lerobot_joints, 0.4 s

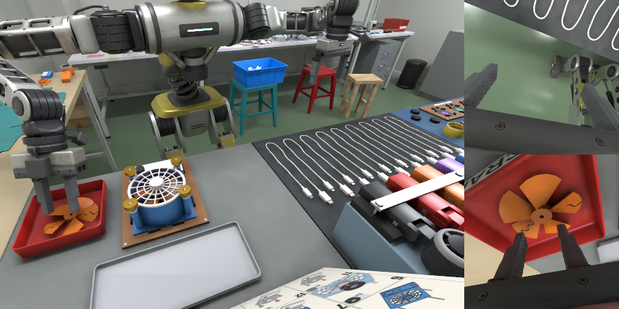R joints 94 101 -113 129 -125 62 60, 345 -429 849, 39 -16 -91, 37 93 0, 40. L joints 123 100 -106 132 -83 106 -146, 266 381 972, 0 0 -100, 0 -100 0, 110. Torso joints 368. Base. Camera 789 -259 1223, -70 38 -60, 47 88 0
{"right_j1.pos": 94.2, "right_j2.pos": 101.1, "right_j3.pos": -112.9, "right_j4.pos": 129.2, "right_j5.pos": -124.9, "right_j6.pos": 61.8, "right_j7.pos": 59.5, "right_grip.pos": 37, "left_j1.pos": 123.4, "left_j2.pos": 100.1, "left_j3.pos": -106.3, "left_j4.pos": 132.1, "left_j5.pos": -82.9, "left_j6.pos": 106.0, "left_j7.pos": -146.1, "left_grip.pos": 100, "t1.pos": 368.1, "forward.pos": 0.0, "left.pos": 0.0, "turn_left.pos": 0.0}

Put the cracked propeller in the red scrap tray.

{"right_j1.pos": 105.5, "right_j2.pos": 103.4, "right_j3.pos": -99.8, "right_j4.pos": 131.8, "right_j5.pos": -108.5, "right_j6.pos": 80.5, "right_j7.pos": 50.8, "right_grip.pos": 37, "left_j1.pos": 123.3, "left_j2.pos": 100.1, "left_j3.pos": -106.3, "left_j4.pos": 132.1, "left_j5.pos": -82.9, "left_j6.pos": 105.9, "left_j7.pos": -146.1, "left_grip.pos": 100, "t1.pos": 368.3, "forward.pos": 0.1, "left.pos": 0.0, "turn_left.pos": 0.0}
